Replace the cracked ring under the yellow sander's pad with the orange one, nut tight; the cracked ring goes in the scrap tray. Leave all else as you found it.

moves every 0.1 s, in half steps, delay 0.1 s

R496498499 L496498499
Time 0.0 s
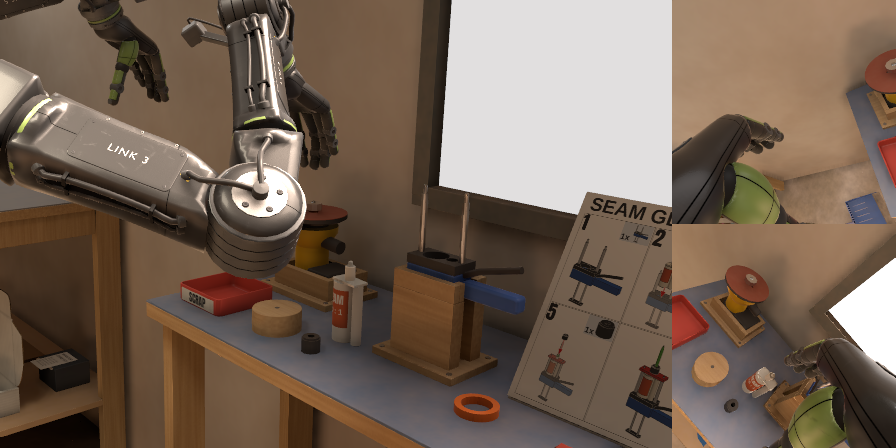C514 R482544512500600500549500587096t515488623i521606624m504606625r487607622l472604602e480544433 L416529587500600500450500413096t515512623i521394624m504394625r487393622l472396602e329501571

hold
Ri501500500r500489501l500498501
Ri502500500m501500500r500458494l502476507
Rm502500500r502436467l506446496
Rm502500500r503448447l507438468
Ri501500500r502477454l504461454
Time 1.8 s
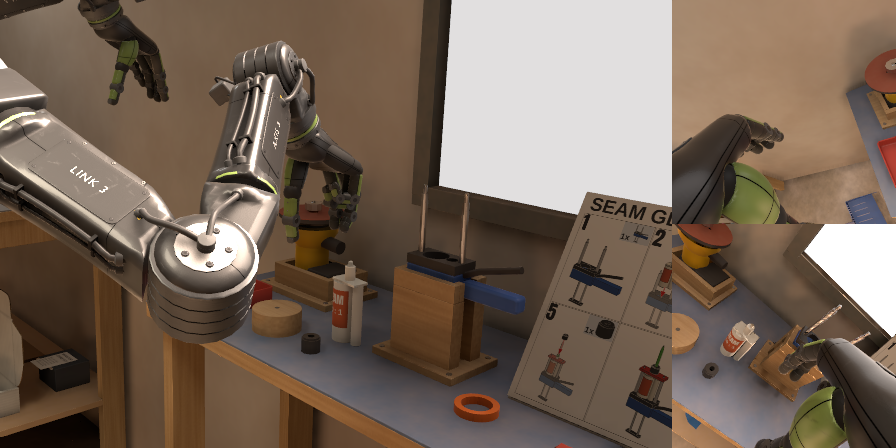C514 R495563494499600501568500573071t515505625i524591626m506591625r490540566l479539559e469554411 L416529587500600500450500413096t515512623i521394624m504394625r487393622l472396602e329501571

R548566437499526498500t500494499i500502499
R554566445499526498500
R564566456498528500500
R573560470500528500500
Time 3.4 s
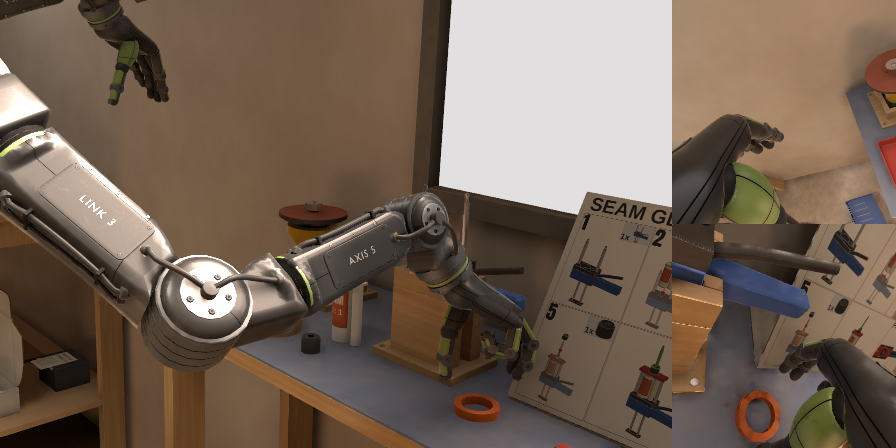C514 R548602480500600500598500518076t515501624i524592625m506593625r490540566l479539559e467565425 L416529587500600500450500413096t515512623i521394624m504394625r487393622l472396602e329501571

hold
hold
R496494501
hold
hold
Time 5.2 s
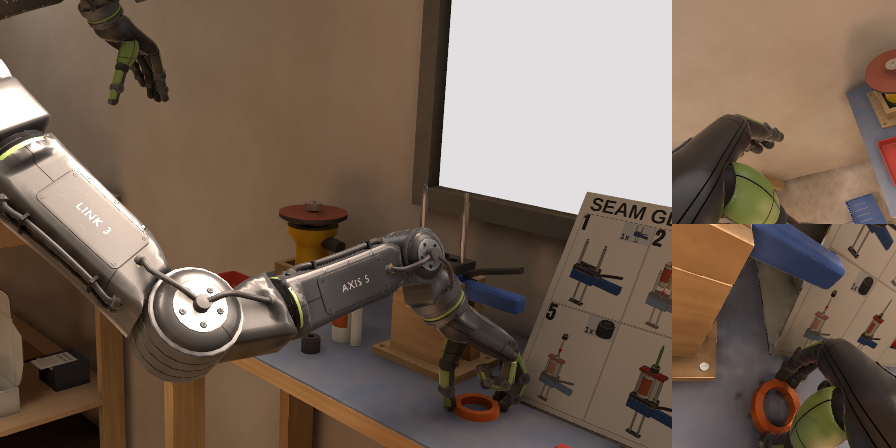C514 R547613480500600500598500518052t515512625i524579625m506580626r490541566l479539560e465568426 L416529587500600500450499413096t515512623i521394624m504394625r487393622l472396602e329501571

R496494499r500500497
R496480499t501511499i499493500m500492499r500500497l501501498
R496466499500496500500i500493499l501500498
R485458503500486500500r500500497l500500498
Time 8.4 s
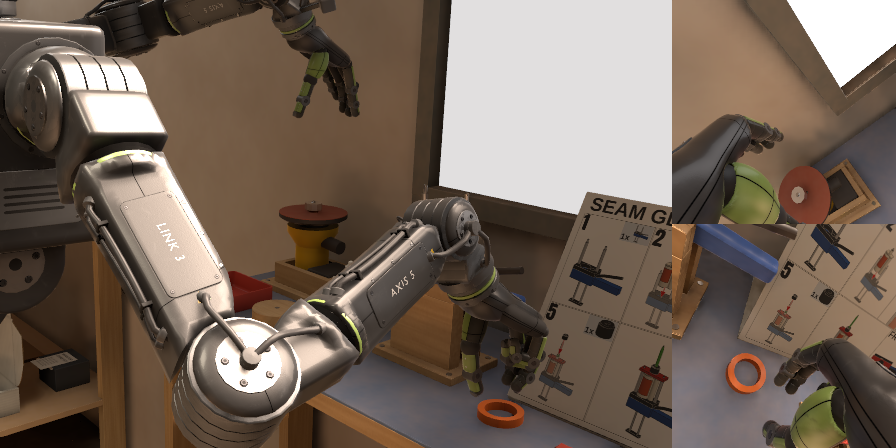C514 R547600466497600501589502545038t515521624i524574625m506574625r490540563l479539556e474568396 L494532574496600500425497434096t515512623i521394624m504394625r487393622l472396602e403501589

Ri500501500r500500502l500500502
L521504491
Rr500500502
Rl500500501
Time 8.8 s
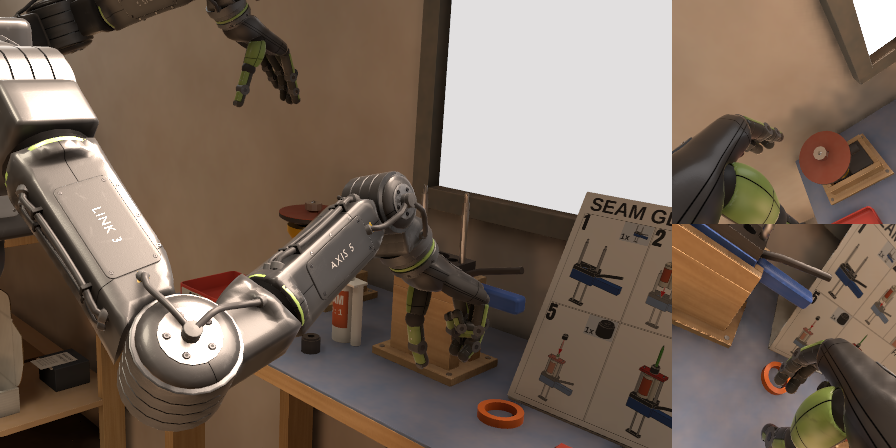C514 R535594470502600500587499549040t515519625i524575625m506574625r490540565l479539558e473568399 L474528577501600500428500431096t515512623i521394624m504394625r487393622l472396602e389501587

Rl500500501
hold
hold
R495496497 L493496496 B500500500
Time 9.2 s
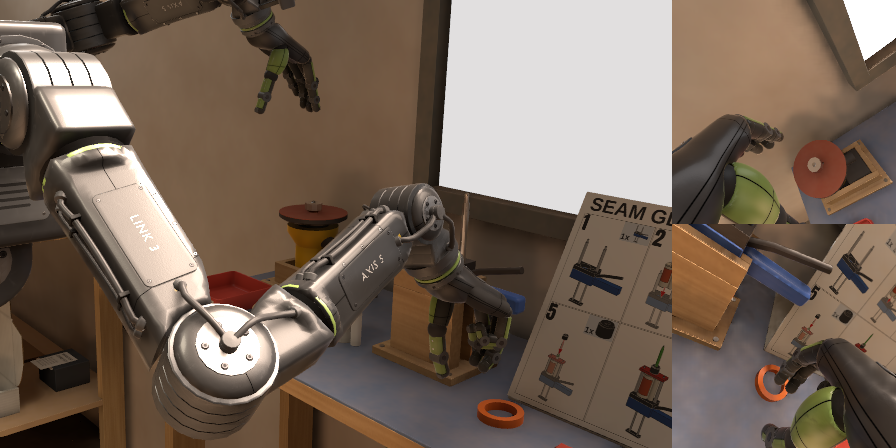C514 R539595471501600500587500549041t515519625i524575625m506574625r490540566l478539559e474568400 L479530578500600499428499431096t515512623i521394624m504394625r487393622l472396602e391502587

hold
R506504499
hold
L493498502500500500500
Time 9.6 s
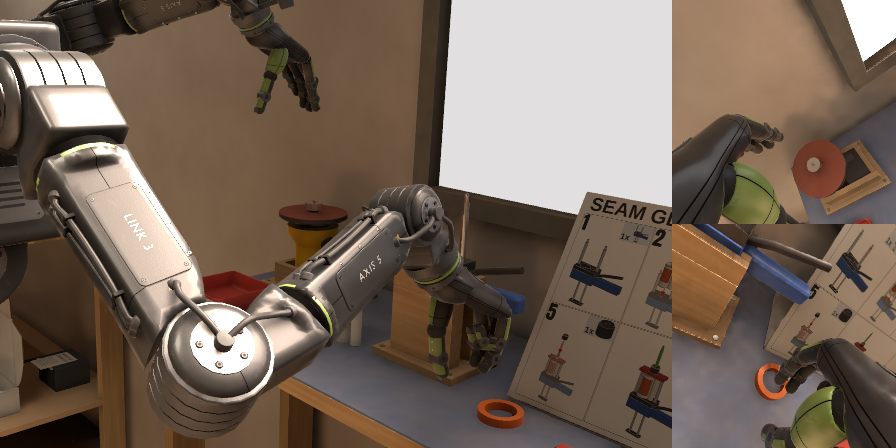C514 R540596470500600500587500549041t515519625i524575625m506574625r490540566l478539559e474568400 L480530577499600500428499431096t515512623i521394624m504394625r487393622l472396602e392502586

R496494501500502500500t500492500i500507500m500508500
R505500503500510500500t500484500i500516500m500517500
R517506506500516500500
R521510507500520500500
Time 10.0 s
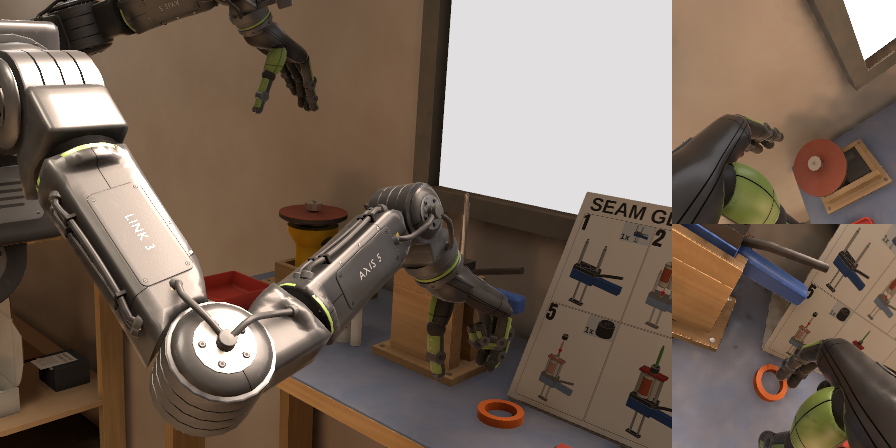C514 R540596471500600500590500544061t514509625i524585625m506586626r490540566l478539559e475568401 L479530578500600500428499431096t515512623i521394624m504394625r487393622l472396602e391502587

R521510507500522500500
R520508509500522498500
R520506509500520498500
R520506509500520500500
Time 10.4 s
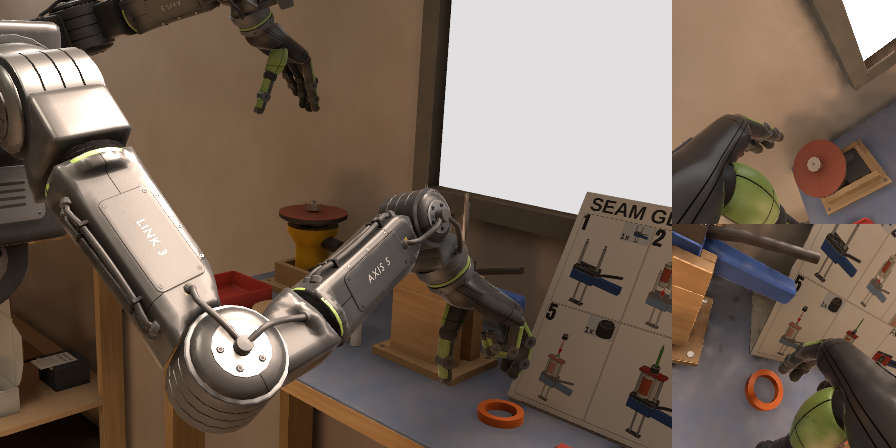C514 R546599473500600500596500529073t514503625i524591625m506591625r490540566l478539559e476571407 L480530578499600500428499431096t515512623i521394624m504394625r487393622l472396602e392502587

R520508509500522500500
R521508507499522498500
R519508507499520498500
R519506507500518500500
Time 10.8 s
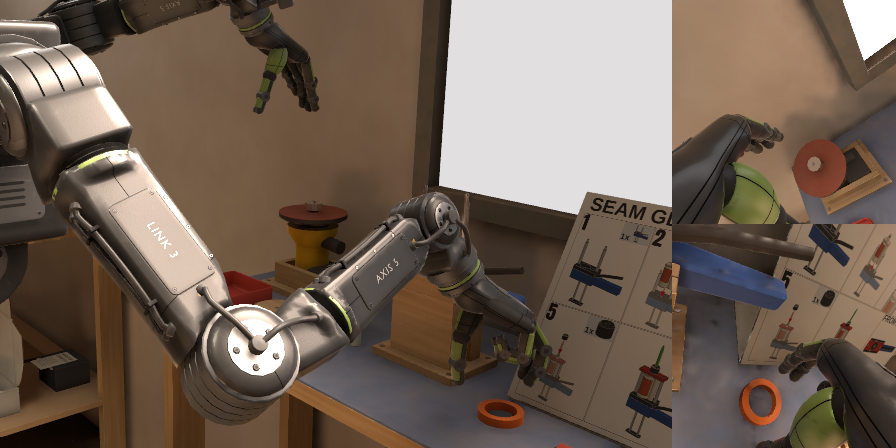C514 R551601475500600500599500514073t514503625i524591625m506591625r490540566l478539559e479573414 L480530578499600500428499431096t515512623i521394624m504394625r487393622l472396602e392502587

R513506507500516500500
R505500503
hold
hold
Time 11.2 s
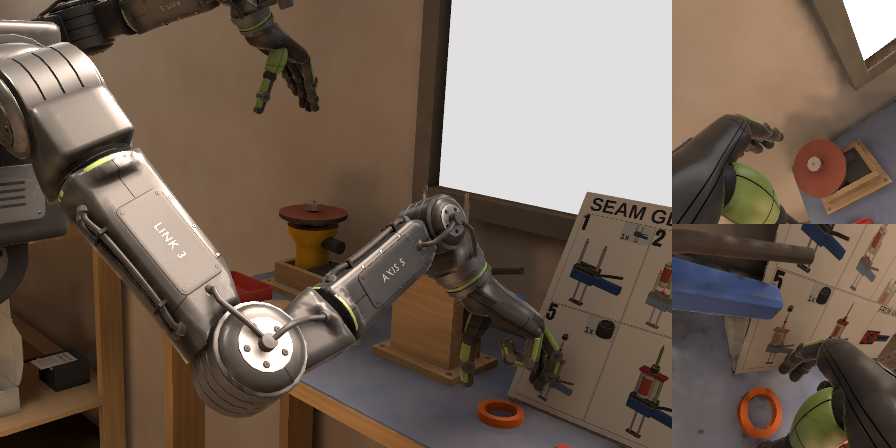C514 R554603476500600500600500505073t514503625i524591625m506591625r490540566l478539559e480574419 L480530578499600500428499431096t515512623i521394624m504394625r487393622l472396602e392502587

hold
R498498500
Rm500499500
R498512501500502500500t501503500i500497500m500498500
R498530501t501500500i500499500m500499500
R498542501
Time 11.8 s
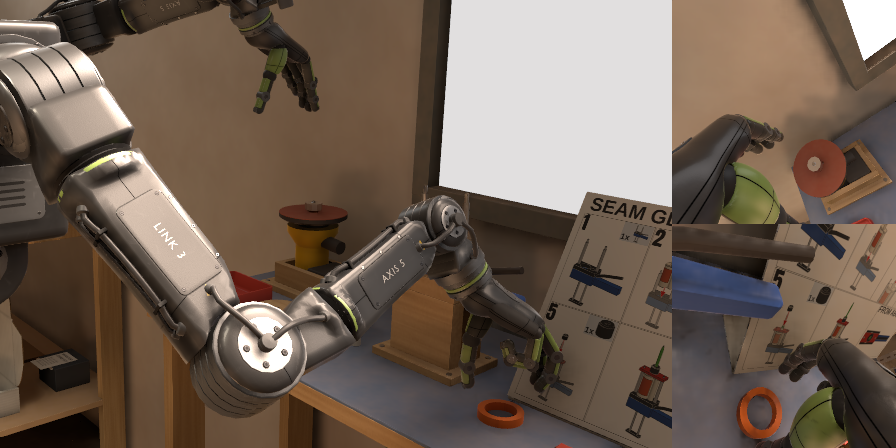C514 R554604476500600500600500504072t515504625i524590625m506590625r490540566l478539559e480574420 L480530578499600500428499431096t515512623i521394624m504394625r487393622l472396602e392502587

R498540500t500501500i500497500m500498500
R496526499t500510500i500487500m500488500
hold
R498498500t500510500i500489500m500488500
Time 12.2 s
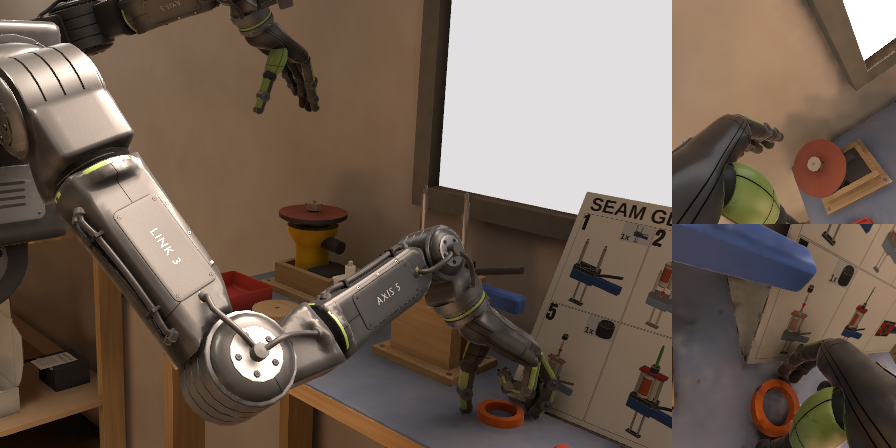C514 R554612476500600500600500504065t515506625i524585625m506587626r490540566l478539559e477577420 L480530578499600500428499431096t515512623i521394624m504394625r487393622l472396602e392502587

Rt500508500m500495500
R498496501500498500500t500501500i500499500m500499500
Rt500507499i499498500m500498499r500500498l501500499
Rt501512498i499495499m500495498r500500497l501500497
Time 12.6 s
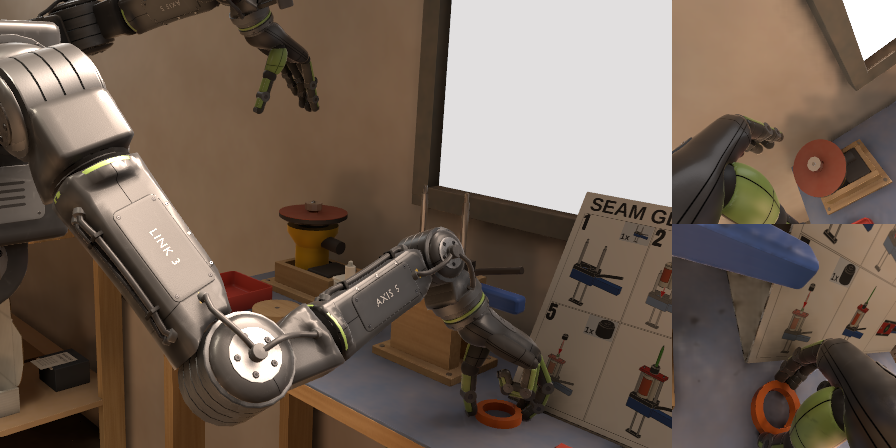C514 R554612476500600500600500504052t515511625i524577626m506579626r490540566l478539559e477577420 L480530578499600500428499431096t515512623i521394624m504394625r487393622l472396602e392502587

R498486500
R498470500500498498500t501514499i499491499m500492499r500500497
R494462501500490498500m500492499r500500497l501500498
R489466504500478500500l501500498
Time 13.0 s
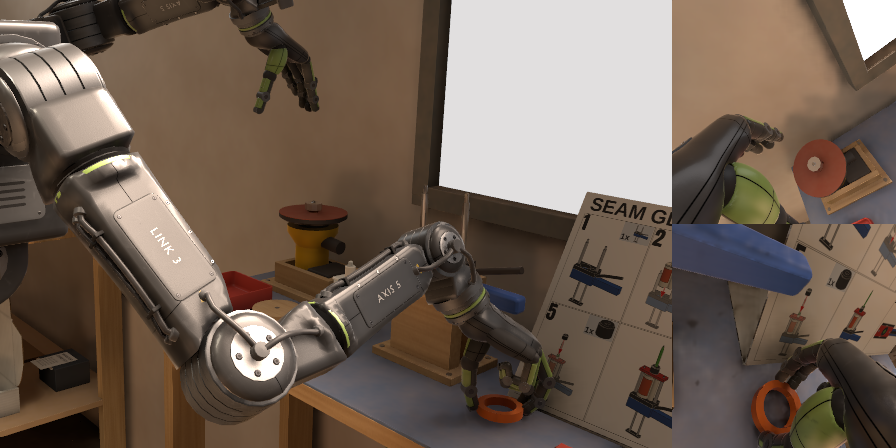C514 R554610476501600500600500505051t515512624i524577625m506578625r490540563l479539557e478576420 L480530578499600500428499431096t515512623i521394624m504394625r487393622l472396602e392502587

R478466507500470502500i499493499r500500497l500500498
R464466512500466500500l500500498
R448466518500462500500
R435468523500462500500r500501498l500501498
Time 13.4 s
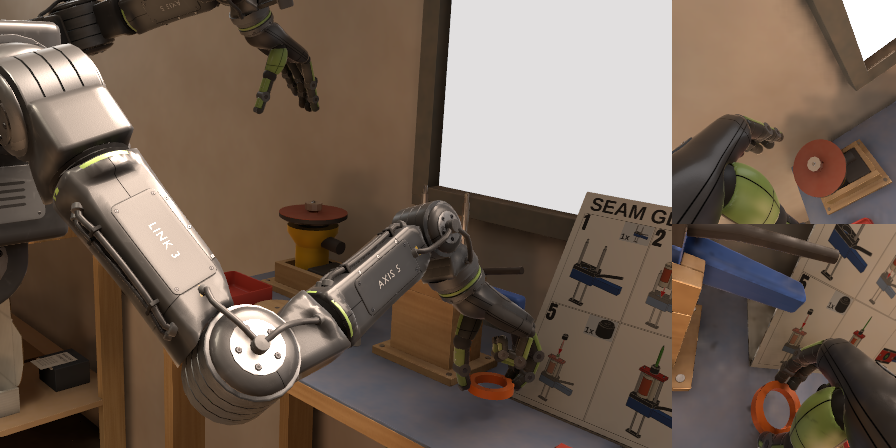C514 R550603478501600500597499526050t515512625i524576625m506577626r490540559l479540554e479573414 L480530578499600500428499431096t515512623i521394624m504394625r487393622l472396602e392502587

R432472525500464500500
R437478524500464502500
R448482518500470502500i500493499r500501499l500501499
R462486513502478500500
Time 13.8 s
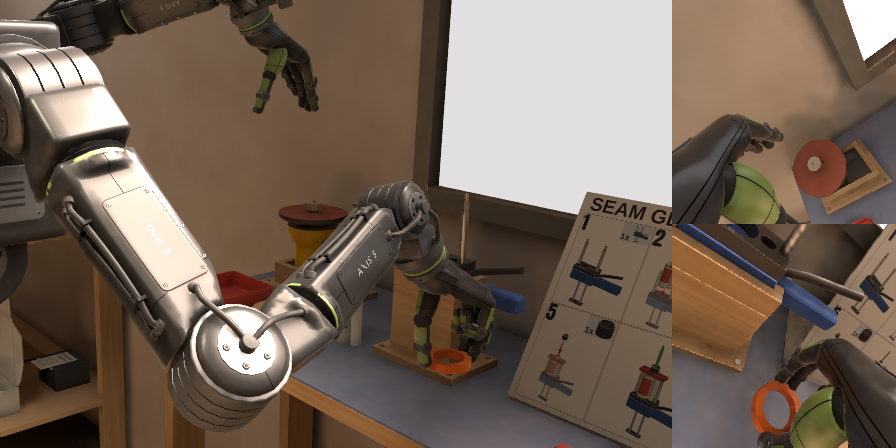C514 R536597483501600500586500552050t515512625i524576625m506577626r490541558l479540552e477571408 L479530578499600500428499431096t515512623i521394624m504394625r487393622l472396602e392502587

R478492507502486500500
R489496504r500501499l500501499
hold
hold
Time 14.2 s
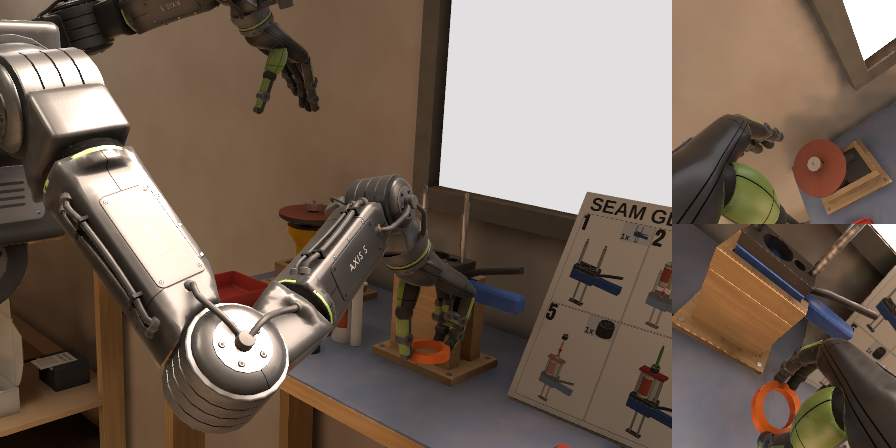C514 R531596485501600500579499561050t515512625i524576625m506577626r490541557l478541551e477570406 L480530578499600500428499431096t515512623i521394624m504394625r487393622l472396602e392502587

Rr499501499
hold
hold
R497496497
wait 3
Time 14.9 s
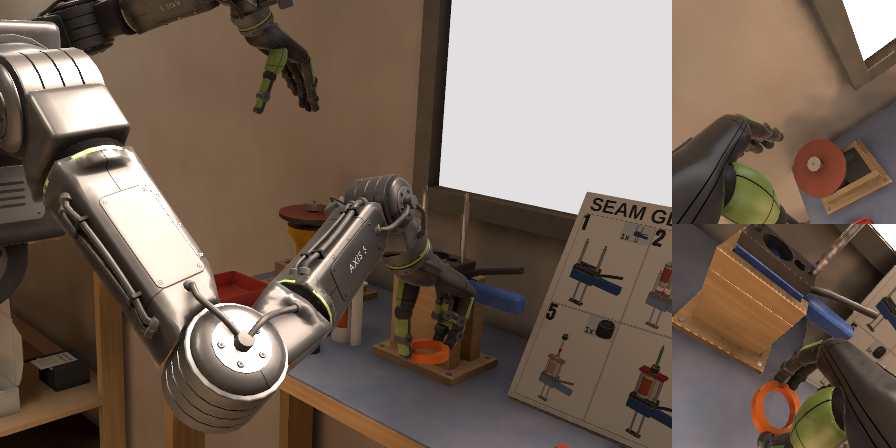C514 R530595485500600500579499561050t515512625i524576625m506577626r490543556l478542551e476570406 L480530578499600500428499431096t515512623i521394624m504394625r487393622l472396602e392502587

B503498493
B511495477
B520492461
B524491454
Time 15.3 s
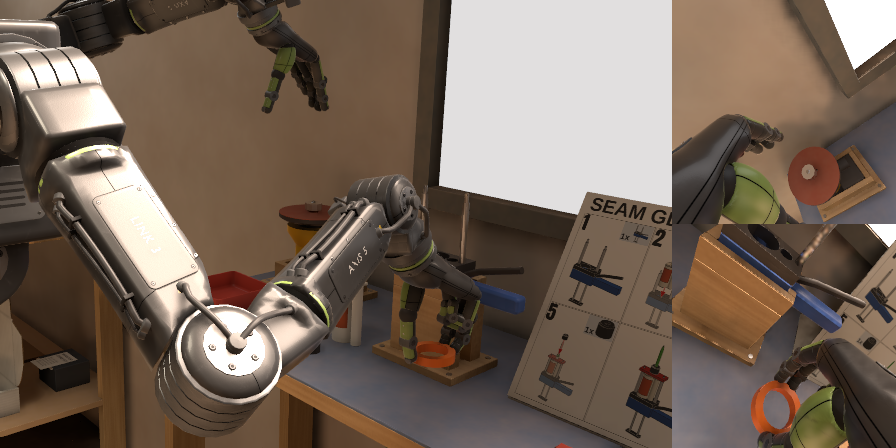C514 R533595479501600500582499557050t515512625i524576625m506577626r490543556l478542551e476570404 L486529574500600500425500434096t515512623i521394624m504394625r487393622l472396602e397502587

B521492459
B513495475
hold
hold
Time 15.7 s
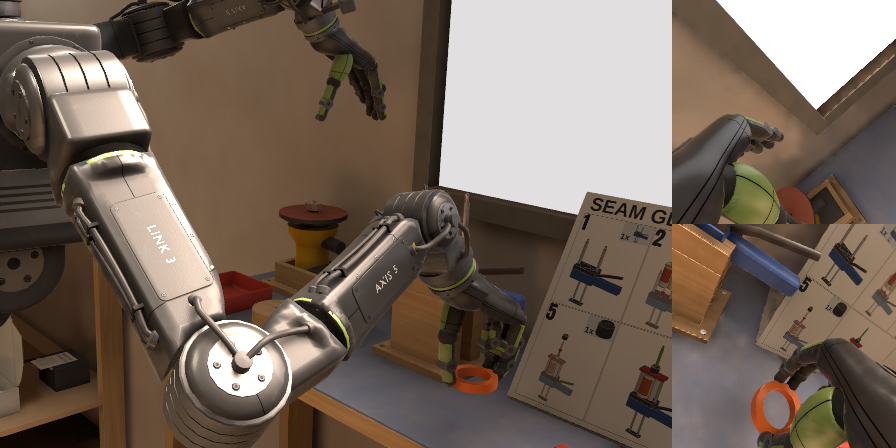C514 R543596467500600500587500549050t515512625i524576625m506577626r490543556l478542551e476570397 L507531566498600500419499442096t515512623i521394624m504394625r487393622l472396602e419502588

R490492500
hold
hold
hold
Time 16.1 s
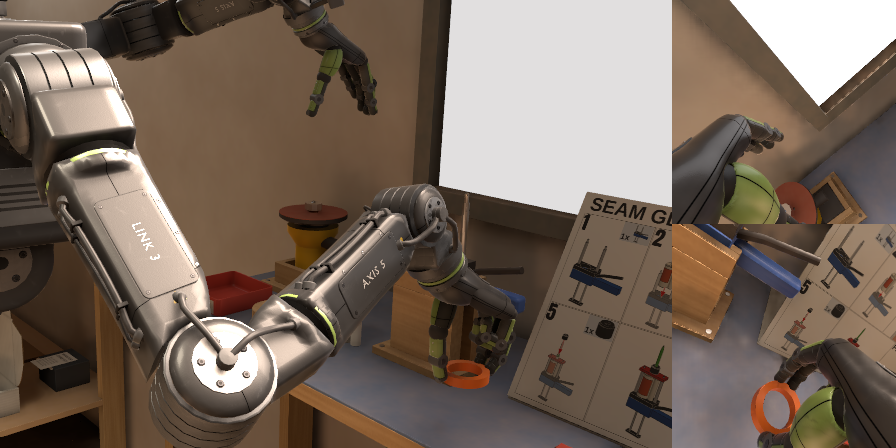C514 R540595467501600500587499549050t515512625i524576625m506577626r490543556l478542551e476570397 L503530566500600500419500442096t515512623i521394624m504394625r487393622l472396602e418502588

L498498500
hold
hold
hold
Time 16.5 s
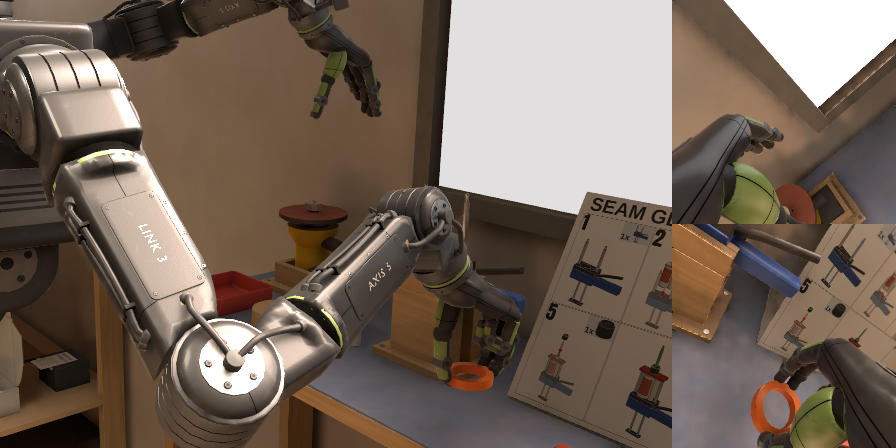C514 R541596467500600500587500549050t515512625i524576625m506577626r490543556l478542551e476570397 L504530566499600500419499442096t515512623i521394624m504394625r487393622l472396602e418502588

hold
Li501500500r500508501l500502501
Li502500500m501500500r500538496l502520507
Lm502500500r502563471l505552498
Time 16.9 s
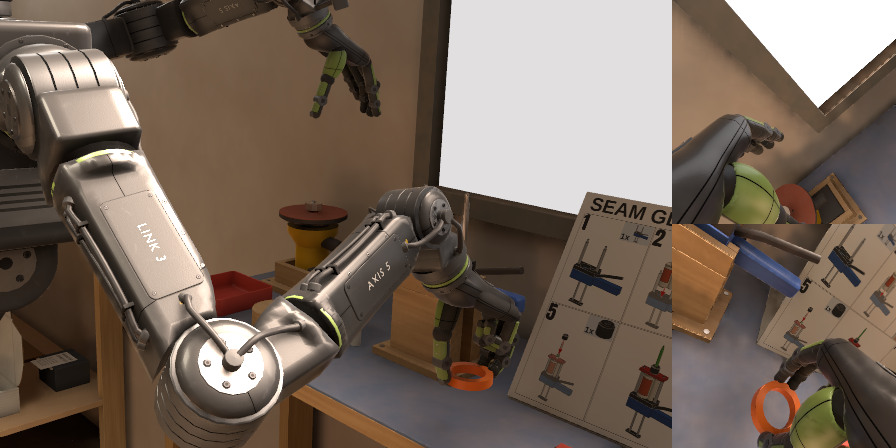C514 R541596467500600500587500549050t515512625i524576625m506577626r490543556l478542551e476570397 L504530566499600500419499442096t515512623i522394624m504394625r488398622l472397603e418502588

Li502500500r502555450l507563471
Lr502528451l505543452
Lr501506472l503515462
Ll500499483
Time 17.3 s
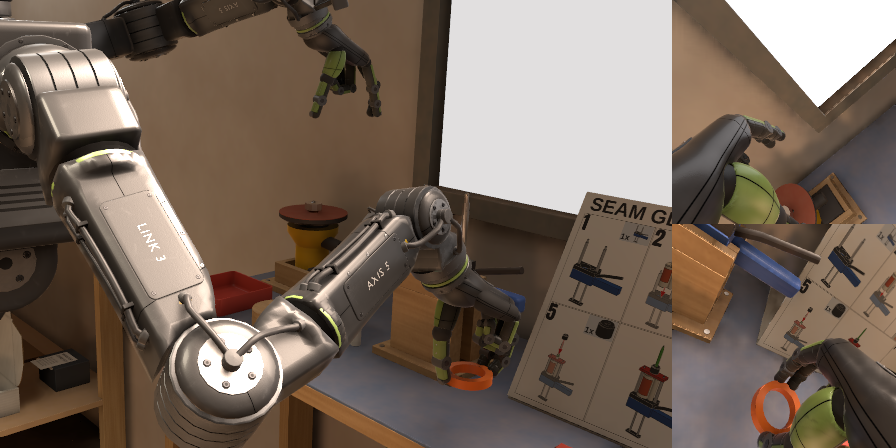C514 R541596467500600500587500549050t515512625i524576625m506577626r490543556l478542551e476570397 L504530566499600500419499442096t515512623i524395624m506394625r489460572l479463570e418502588

Lr500499497l500499496
Lr500500498l500499497
L497500497496500499500
L498504491490498498500r500500499
L500506484484496496500e500506502
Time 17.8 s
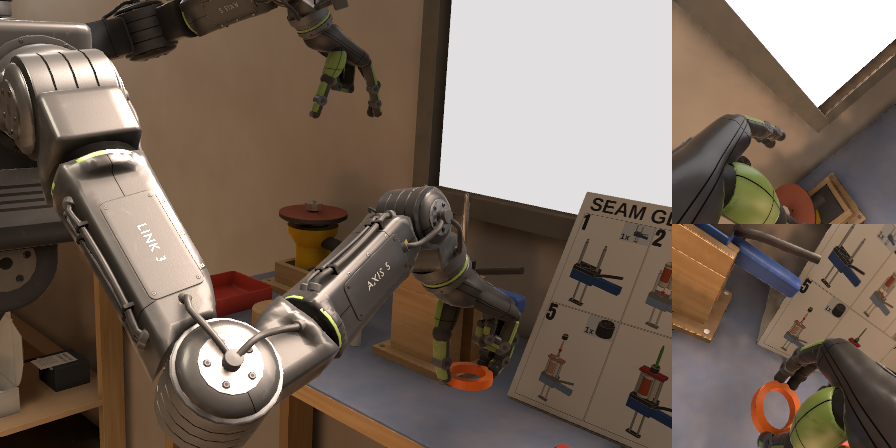C514 R541596467500600500587500549050t515512625i524576625m506577626r490543556l478542551e476570397 L504530566500600499419499442096t515512623i524395624m506394625r490460566l478461561e418502588

L499508477478494497500e495500503
L499510471472490495500e495504505
L498510465465488494500e494510507
L498508458456486494500e494514509
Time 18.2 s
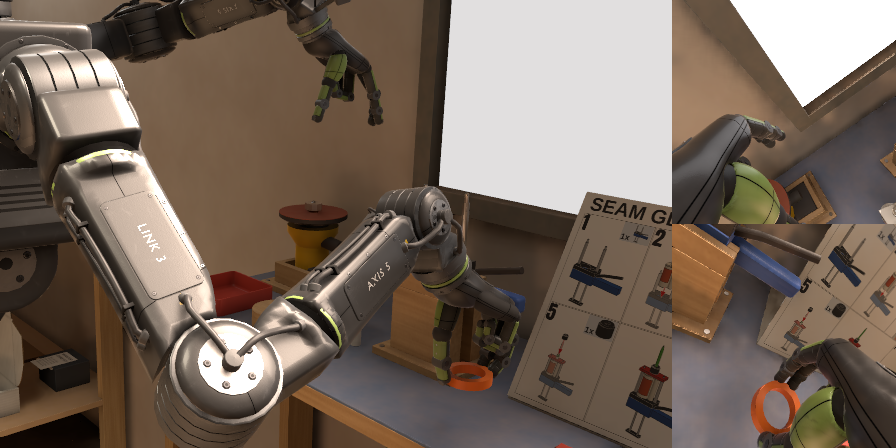C514 R541596467500600500587500549050t515512625i524576625m506577626r490543556l478542551e476570397 L505532560503598483422492439096t515512623i524395624m506394625r490460566l478461560e418503589

L499508454450482496500e494516509
L498502448443480497500e494514509
L497498446438476500500e489512510
L495490443431472504500e487514511
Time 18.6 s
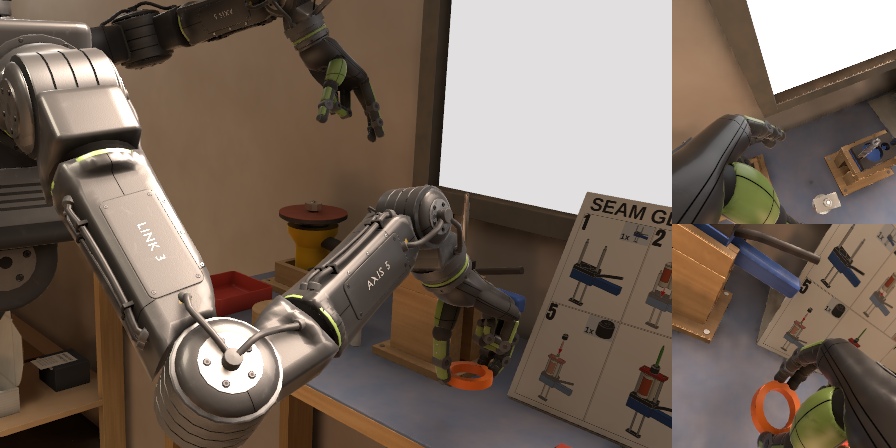C514 R541596467500600500587500549050t515512625i524576625m506577626r490543556l478542551e476570397 L505534549511585449429470436096t515512623i524395624m506394625r490460566l478461560e416506591

L493482443426468509500e491518510
L492474447421466514500e489518512
L493468453415462519500e482520514
L495458460410460526500e485524513
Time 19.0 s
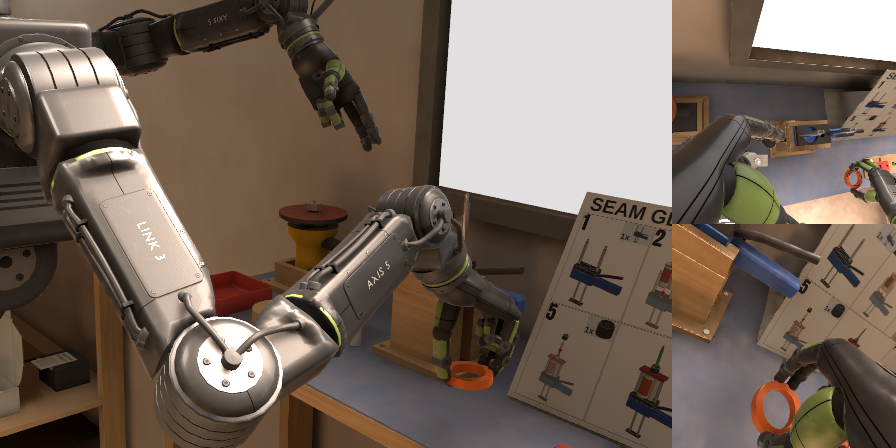C514 R541595467500600500587499549050t515512625i524576625m506577626r490543556l478542551e476570397 L505529535523548415447433448096t515512623i524395624m506394625r490460566l478461560e413509594

L496450466404460532500e480522514
L497442477398458539500e483518512
L501438488394458547500e478520513
L505428497389462550500e483516510
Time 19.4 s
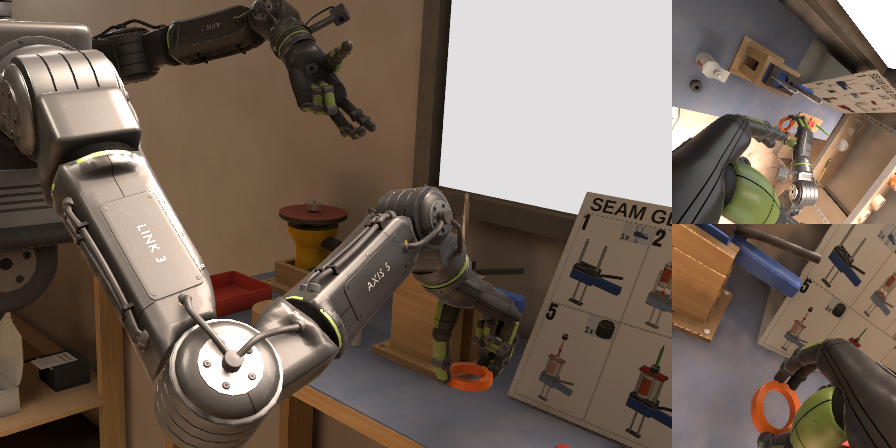C514 R541596467500600500587500549050t515512625i524576625m506577626r490543556l478542551e476570397 L506517527548491413478402498096t515512623i524395624m506394625r490460566l478461560e408513597

Re500498500 L506430508387464553500e483518510
L507430520384466556500e484516508
Re502500500 L510442529384470556500e484512508
L511450533388472553500
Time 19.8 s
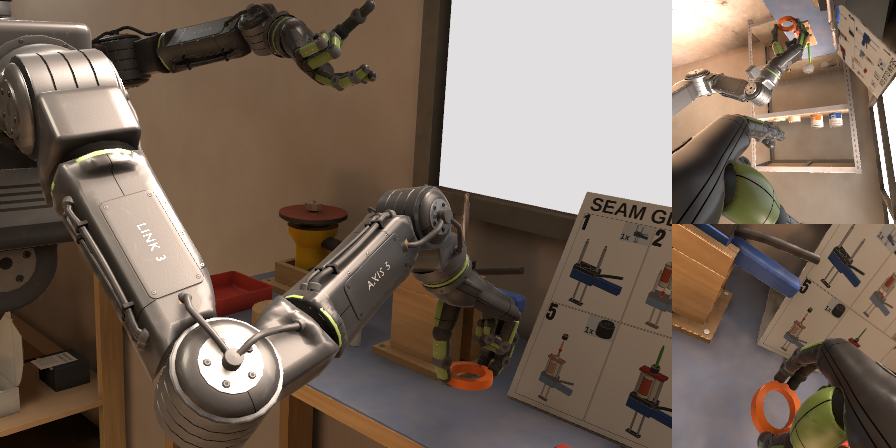C514 R541596467500600500587500549050t515512625i524576625m506577626r490543556l478542551e476570397 L510500530580459457504432573096t515512623i524395624m506394625r490460566l478461560e404516599

L512466536395472553500
L510488535401472552500
L506506536409472552500
L500524535413472553500
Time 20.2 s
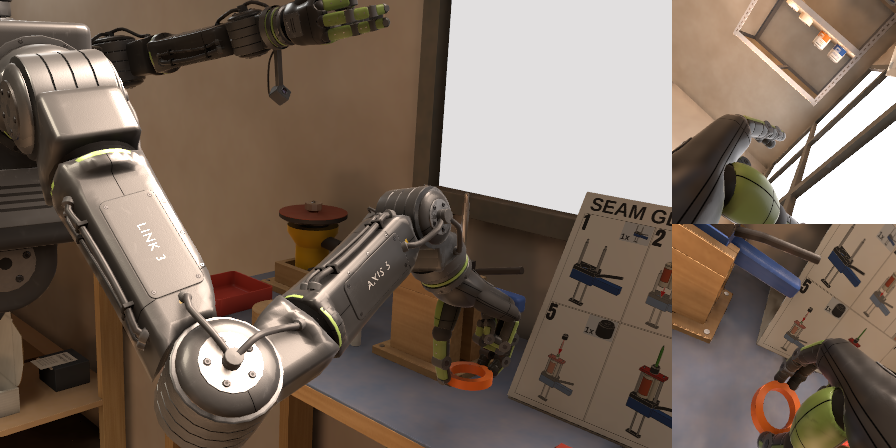C514 R541596467500600500587500549050t515512625i524576625m506577626r490543556l478542551e476570397 L514494540598481504497508600096t515512623i524395624m506394625r490460566l478461560e402516600

L494540532419472555500e496498501
L488556526425472554500e498504501
Re499498504 L479568520431470555500e496498501
L468574515437468555500e498494500
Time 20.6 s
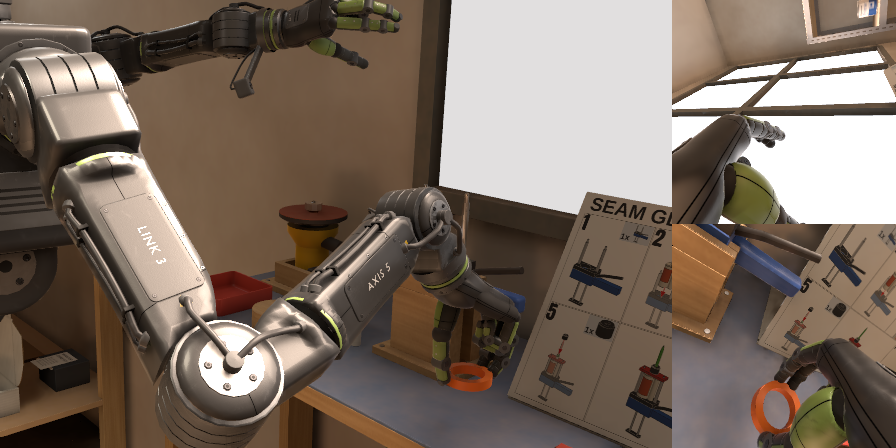C514 R541596467500600500587500549050t515512625i524576625m506577626r490543556l478542551e476570397 L513505547592532522463556574096t515512623i524395624m506394625r490460566l478461560e400515601

L458584511444468554500e496496501
L451574507451468552500e498492500
L446574503457468551500e495492503
L440574500464470549500e495494503
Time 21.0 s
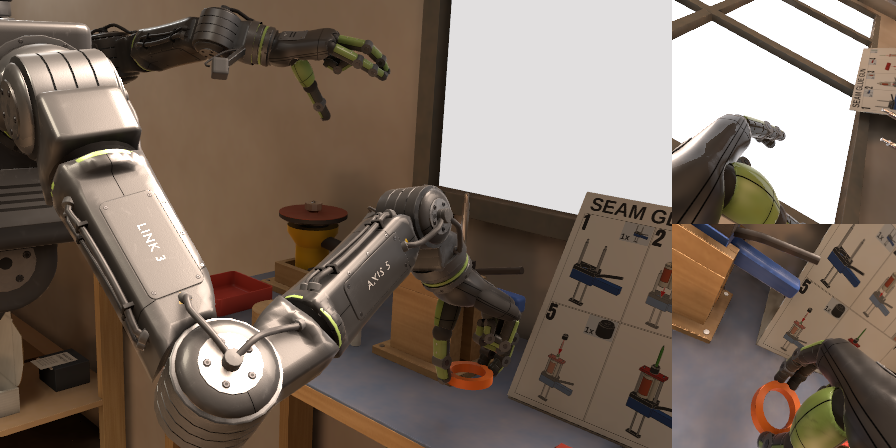C514 R541595467500600500587499549050t515512625i524576625m506577626r490543556l478542551e476570397 L504524549565574517426558533096t515512623i524395624m506394625r490460566l478461560e399514601

L436564499470472546500
L434556499475472543500
L436548499482474539500
Rt502515498i498493499 L439540498486478534500
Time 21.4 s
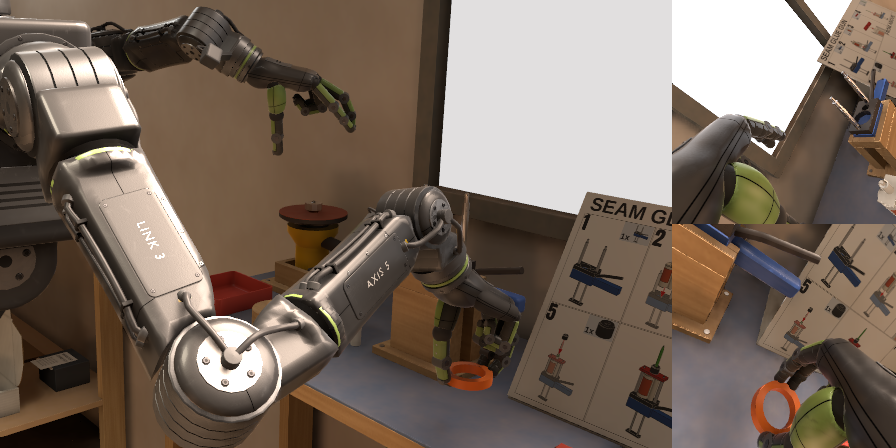C514 R541596467500600500587500549050t515512625i524576625m506577626r490543556l478542551e476570397 L489540549532594507405532502096t515512623i524395624m506394625r490460566l478461560e398514602

L445534499489482530500
L451528500492484527500
L459520500495486521500
L467512500498490516500
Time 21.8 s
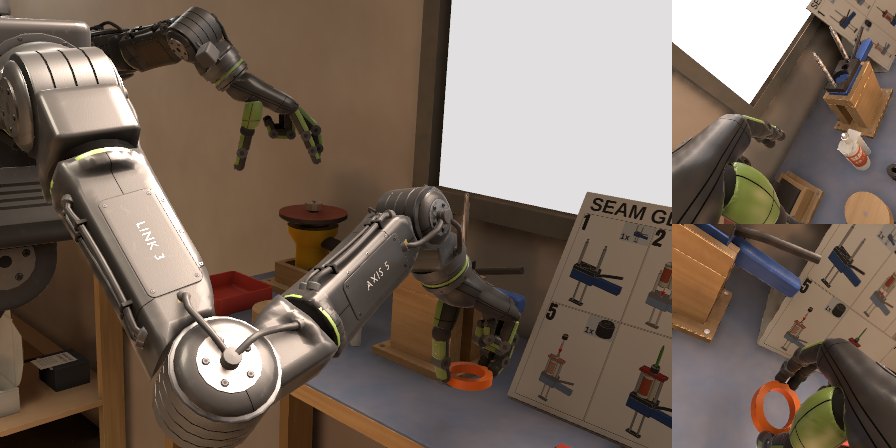C514 R541596467500600500587500549050t516512624i523576625m506577626r490543556l478542551e476570397 L477549548509600501401509486096t515512623i524395624m506394625r490460566l478461560e397513602

L477508501500494510500
Rt500514499 L487504501499496506500
L494500501
hold
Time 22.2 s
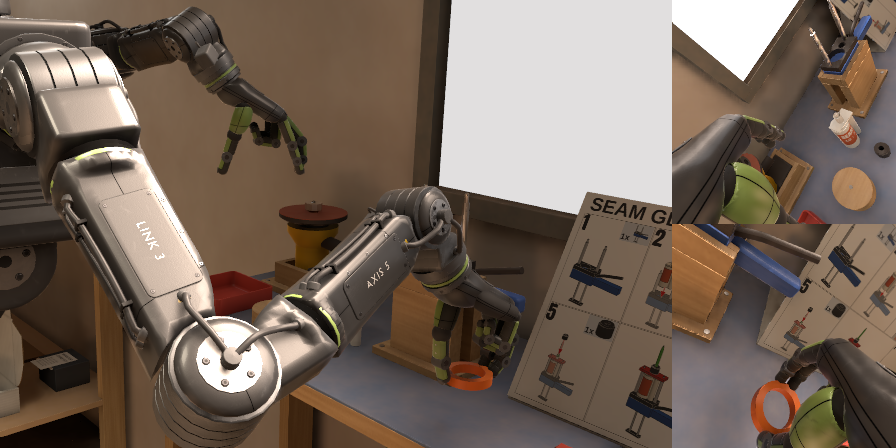C514 R541596467500600500587500549050t516512624i523576625m506577626r490543556l478542551e476570397 L471551548500600500402500480096t515512623i524395624m506394625r490460566l478461560e397513602

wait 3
L496498501
L494496501
hold
hold
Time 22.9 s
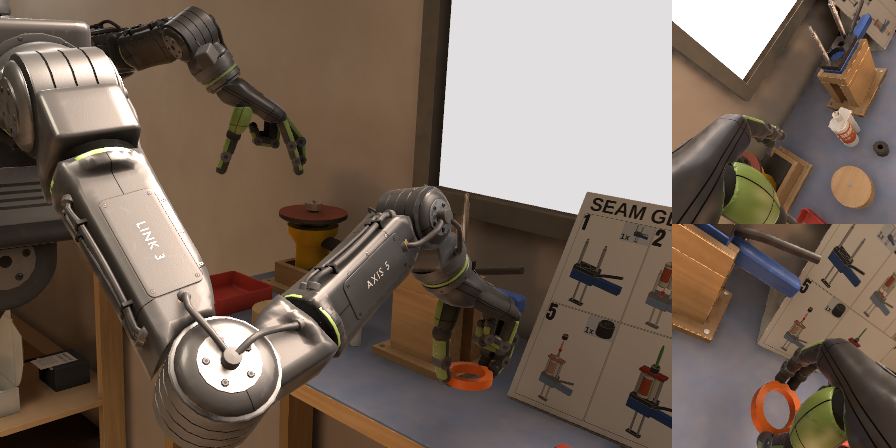C514 R541596467500600500587500549050t516512625i523576625m506577626r490543556l478542551e476570397 L471551548500600500402500480096t515512623i524395624m506394625r490460566l478461560e397513602

Rt499515498i500493499 L499500504t500499500i500501500m500501500
L507504520t500488501i500515501m500512500
L514508543i500515501
L524512563t500486501i500513500m500512500
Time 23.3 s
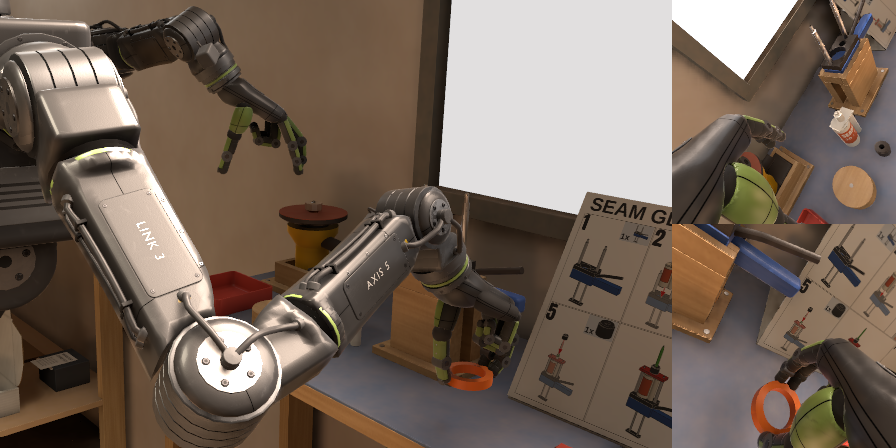C514 R541596467500600500587500549050t515512624i524576625m506578626r490543556l478542551e476570397 L472551550500600500402500480096t515509624i524399625m506397625r490460566l478461560e396513602

L531516577t500496500m500505500
L533518584t500495500i500502500m500505500
Re500502500 L535516586t500495500i500502500m500502500l501500499e485508505
Rt501514499 L536518589t500486500i500506500m500506499r500500498l501500498
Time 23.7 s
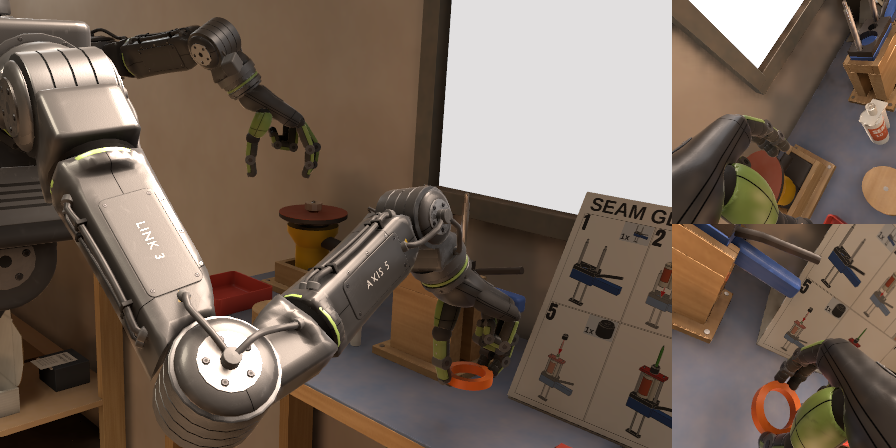C514 R541596467500600500587500549050t514512624i524576625m506578626r490543556l478542551e476570397 L479555566499600499402499480073t515498624i524411625m506408625r490460566l478461560e392517604

L536516589502502499500t500499500i500499500m500502500r501500500l500500499
L535516585i500498500r500500501
L533516578
L524514561l500500501
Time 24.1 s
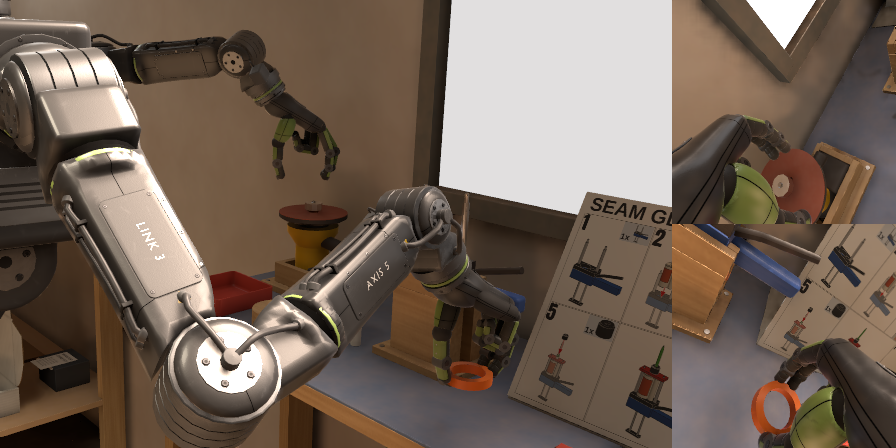C514 R541596467500600500587500549050t514512624i524576625m506578626r490543556l478542551e476570397 L487559585499600500402499481065t515492625i524412625m506412625r490460565l479461559e391519604

L516508545
L507502524
hold
L498498500
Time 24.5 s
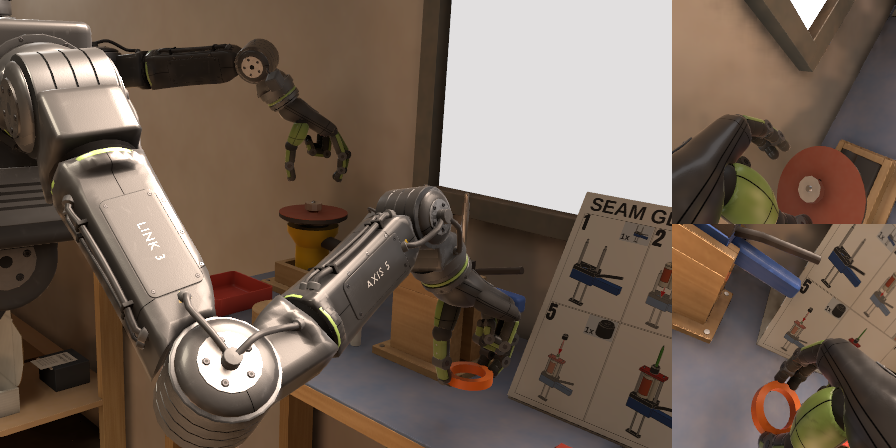C514 R541596467500600500587500549050t514512624i524576625m506578626r490543556l478542551e476570397 L492562595499600500402500481068t515494624i524412625m506412625r490460566l478461560e393521604

Rt502515499 L498498500
Lt500494500i500507500m500506500
L498502500500508500500t500498500i500501500m500502500
L498508500500516500500t500493500i500503500m500503500r500500499l501500499
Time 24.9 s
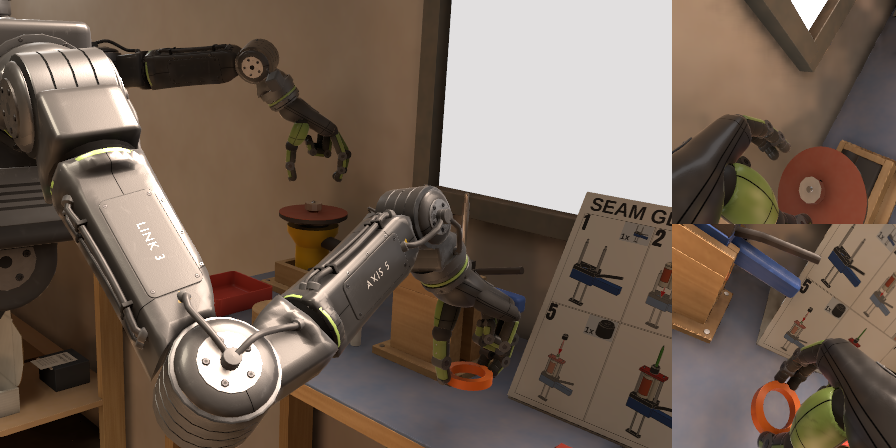C514 R541596467500600500587500549050t515512625i524576625m506578626r490543556l478542551e476570397 L492562595500600500402500482063t515492624i524415625m506414625r490460566l478461560e393521604

L496512501500526500500t500496500i500505500m500504500l501500500
L496514501500532498500t500496500i500505500
L498518501500534498500t500496500i500505500m500505500
L498520501500536500500t500496500i500505500m500505500e507510498
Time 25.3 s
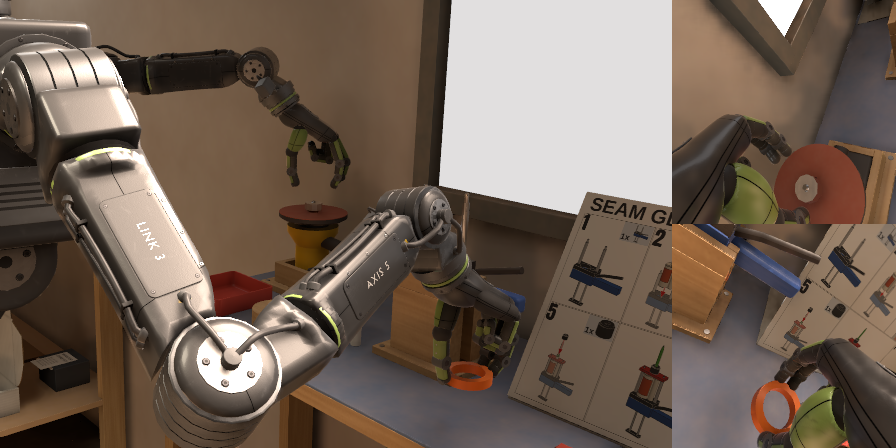C514 R541596467500600500587500549050t515512625i524576625m506577626r490543556l478542551e476570397 L492565596500600501400500502054t515488624i524419625m506418625r490460566l479461560e392523604

L498522500500530500500t500496500m500505500
L496526499500522500500i500502500m500502500
L496532499500512500500t500490499i499505500m500505499r500500498l500500498
L498534500t500499500i500501500m500501500r500500501l500501500
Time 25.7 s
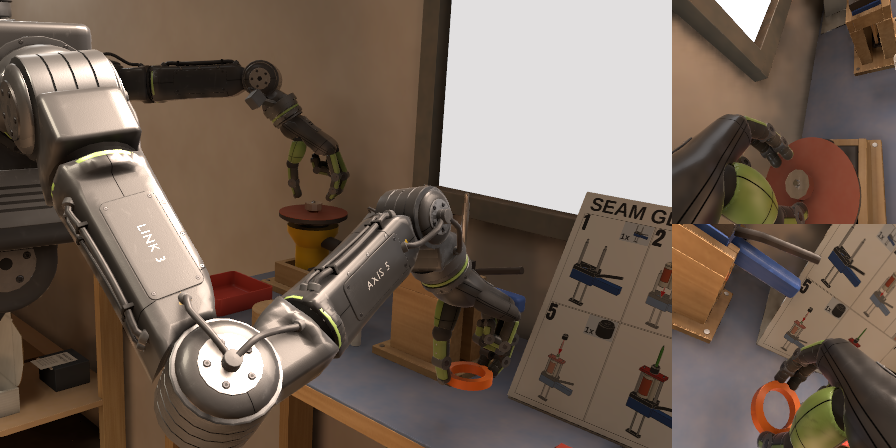C514 R541596467500600500587500549050t515512625i524576625m506577626r490543556l478542551e476570397 L492571596500600500403500522045t515483624i524423625m506423625r490460566l479461560e393526603

L498522500t500494499i500504499m500504499r500500499l500500499
L498508500500498500500t500493500i500509500m501509500r500500501l500500501
Lt500490500i500511500m501511500
Lt500491501i500510501m500510501
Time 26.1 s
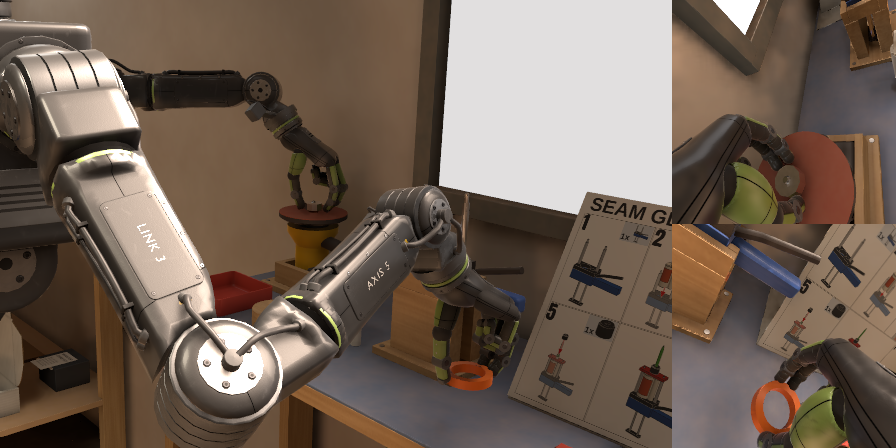C514 R541596467500600500587500549050t515512625i524576625m506577626r490543556l478542551e476570397 L492575596500600500403500522030t515476624i523430625m506430625r490460565l479461559e393529603

Lt500498500i500498500m500498500
L498498500t501492497i499500498m499499498r500500497l501500498
L498498500500494500500t502486495i499503498m500502497
L498498500500466500500r500500497l501500497
